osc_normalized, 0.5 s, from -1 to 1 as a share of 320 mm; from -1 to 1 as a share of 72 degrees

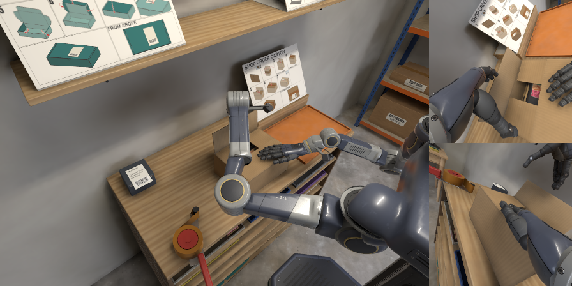R 444 -14 88, 12 38 -92, 66 66 36, 30, tips 56 104 75, 26 144 97, 4 153 102, -18 146 96, -40 123 84. L 606 87 260, -1 0 -100, -71 70 1, 96, tips 16 21 118, 21 -115 119, 4 -116 120, -12 -116 117, -28 -113 96. Base. Camera 74 647 932, 55 -45 -70, -63 -78 0

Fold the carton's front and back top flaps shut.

[0.000, 0.000, 0.000, 0.000, 0.000, 0.000, 0.43, 0.000, 0.000, 0.000, 0.000, 0.000, 0.000, 0.000, 0.000, 0.000, 0.000, -0.004, 0.007, 0.000, -0.003, 0.002, 0.099, 0.090, -0.066, 0.018, 0.051, 0.366, -1.00, 0.000, 0.000, 0.000, 0.000, 0.000, 0.000, 0.000, 0.000, 0.000, 0.000, 0.000, 0.000, 0.000, 0.000, 0.000, 0.000, 0.000, 0.000]
